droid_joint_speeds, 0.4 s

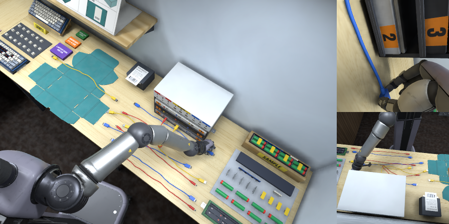R joints 88 19 -36 63 -26 17 25, 499 -556 13, -11 -49 -86, 97 -23 0, 3, tips 12 28 103, 14 51 105, 6 36 58, -9 34 53. Torso joints 833. Base. Camera 81 -431 1130, 44 12 -89, 36 -93 5

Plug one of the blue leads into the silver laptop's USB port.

[0.22, -0.01, -0.06, 0.24, -0.16, 0.11, 0.00, 1.00, -0.001, -0.023, 0.014, -0.004, 0.021, 0.012, 0.000, 0.000, -0.008, 0.000, 0.000, -0.006, 0.003, 0.000, 0.000, 0.000]
